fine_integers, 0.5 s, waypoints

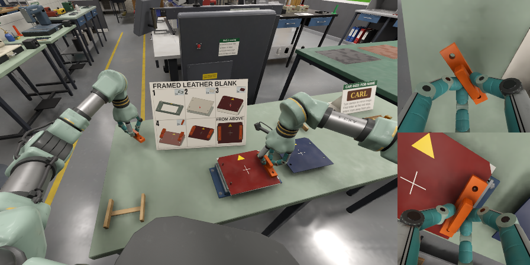R 516 -181 924, -3 3 -100, 39 -92 -4, 13, tips 0 -22 146, 9 8 144, -6 8 145. L 558 402 932, 0 1 -100, 89 -46 0, 8, tips 0 18 147, 5 -6 144, -6 -7 143. Base. Camera 109 16 1425, 71 14 -69, 19 -98 0
51583,-18141,92426,-30418,-6237,349,1333,0,-2172,14628,898,833,14392,-642,769,14472,55848,40190,93175,-26842,-16241,-74,751,0,1786,14656,536,-633,14446,-636,-652,14266,0,0,0

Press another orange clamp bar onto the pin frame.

51448,-18069,97909,-30422,-6246,337,3856,0,-2742,14684,2267,1347,14627,-2414,1418,14639,44630,30948,97450,-27450,-15352,17,0,0,-268,13614,-1266,763,13045,660,445,13267,-1,-4,-5
